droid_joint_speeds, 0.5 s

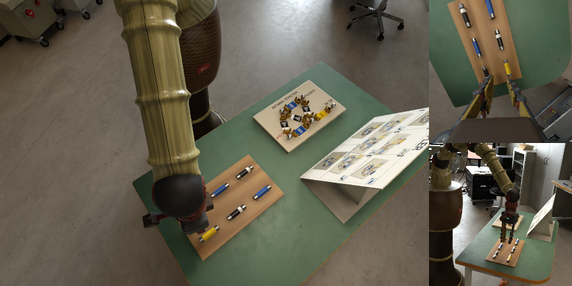R joints 29 51 20 59 0 51 -103, 681 -362 1002, -2 0 -100, 96 -27 -2, 34. Torso joints 409. Base. Camera 811 -371 1629, -40 26 -88, 60 80 -4

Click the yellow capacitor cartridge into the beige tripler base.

[-0.04, 0.29, -0.04, -0.23, 0.01, -0.04, -0.38, 0.74, 0.000, 0.000, 0.000, 0.000]
